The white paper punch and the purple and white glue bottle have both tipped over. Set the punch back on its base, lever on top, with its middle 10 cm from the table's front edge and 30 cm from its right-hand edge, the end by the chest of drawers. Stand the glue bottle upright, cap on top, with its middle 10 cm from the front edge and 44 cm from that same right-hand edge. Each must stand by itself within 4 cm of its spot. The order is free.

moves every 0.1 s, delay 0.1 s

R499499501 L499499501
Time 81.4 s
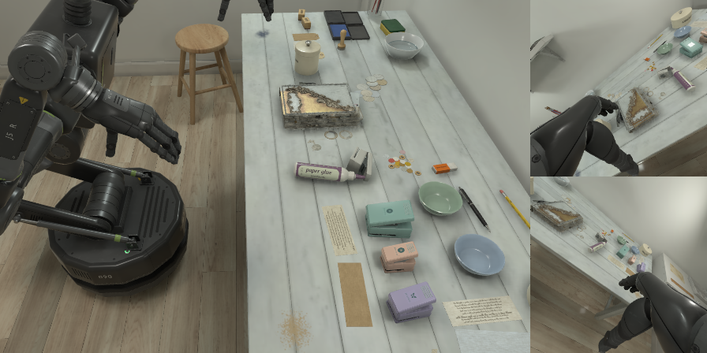C546 R445624387500600500600500507096t515488623i521606624m504606625r487607622l472604602e378636365 L487611497500600500400500493096t515512623i521394624m504394625r487393622l472396602e438586568

R500503501e504506499 L500503501
R502511501500500501500e514519500 L502513501500500501500e509517499
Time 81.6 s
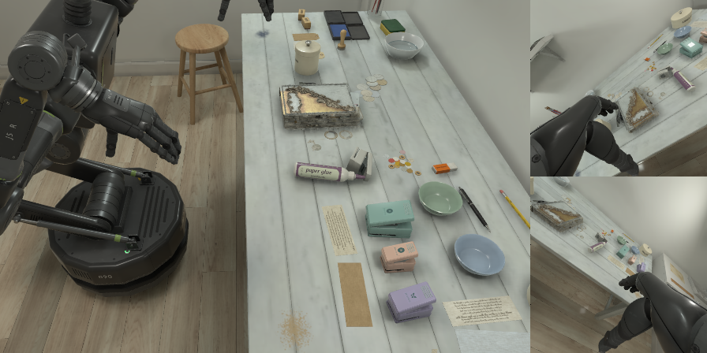C546 R445624387500600500600500507096t515488623i521606624m504606625r487607622l472604602e378636365 L487611497500600500400500493096t515512623i521394624m504394625r487393622l472396602e438586568

R503520501e522531500 L503524501e515530499
R503526501500500501500e523538501 L503530501500500501500e518537500
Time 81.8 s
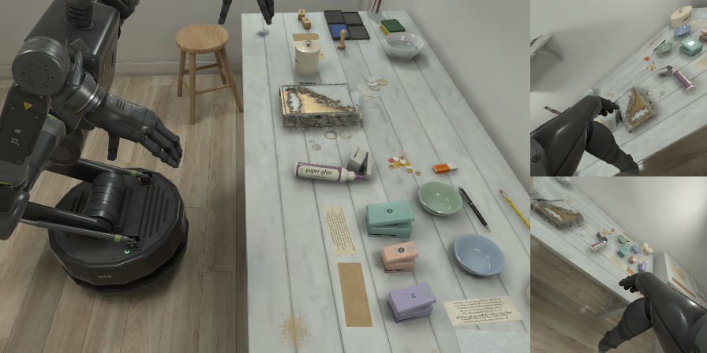C546 R446627387499600500600501507096t515488623i521606624m504606625r487607622l472604602e380639365 L488614497499600500400499493096t515512623i521394624m504394625r487393622l472396602e439589568

R501529501e515537501 L501529501e517536500
R498524501e504529501 L498523501e514531500
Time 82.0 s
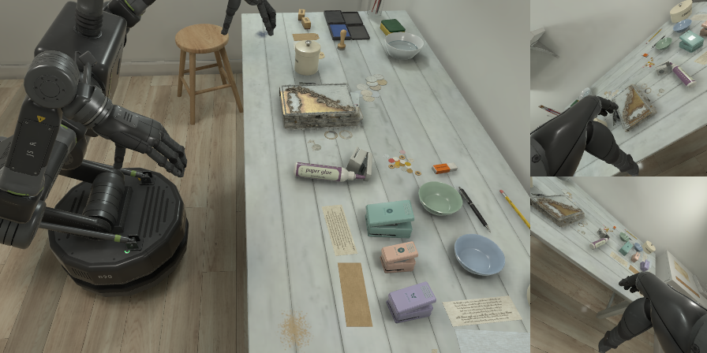C546 R447634387498600500600502506096t515488623i521606624m504606625r487607622l472604602e384646365 L489621497498600500400498493096t515512623i521394624m504394625r487393622l472396602e443597568

R495518501e497521501 L495516501e511526499
R494510501500500499500e502517501 L493508501500500499500e508522496
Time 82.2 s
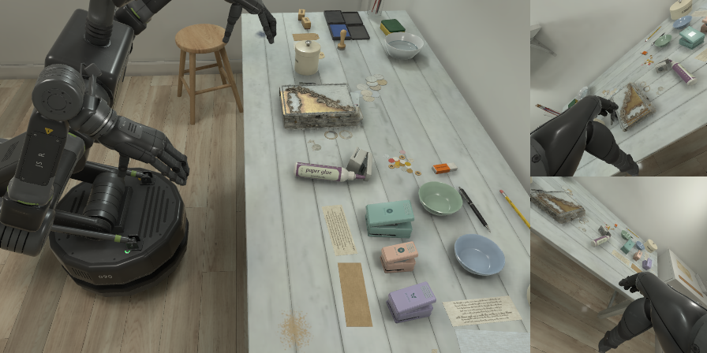C546 R447639387498600500600502506096t515488623i521606624m504606625r487607622l472604602e386653365 L489626497499600500400499493096t515512623i521394624m504394625r487393622l472396602e446603568

R495501501500500498500e507511500 L494500501500500499500e504513495
R497497501 L496496501
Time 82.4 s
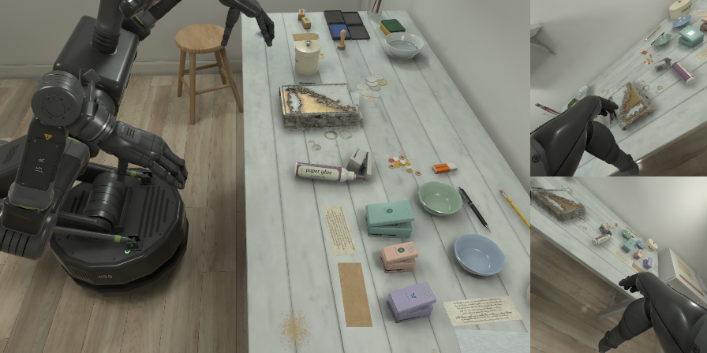C546 R446641387499600500600501506096t515488623i521606624m504606625r487607622l472604602e386656366 L488628497500600500400500493096t515512623i521394624m504394625r487393622l472396602e448608568

R497495501
hold
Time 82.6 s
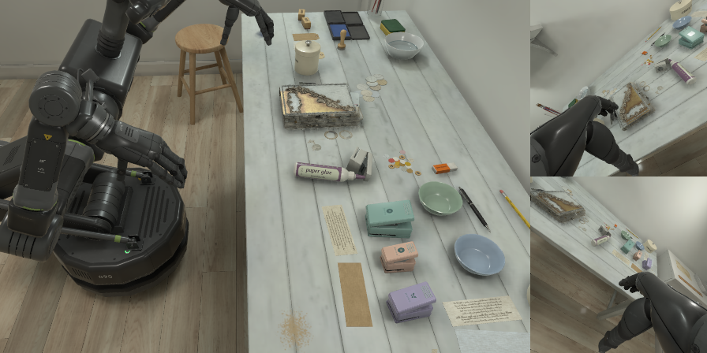C546 R446640387501600500600499506096t515488623i521606624m504606625r487607622l472604602e388658366 L487626497500600500400500493096t515512623i521394624m504394625r487393622l472396602e448609568

hold
R502502502500499500500
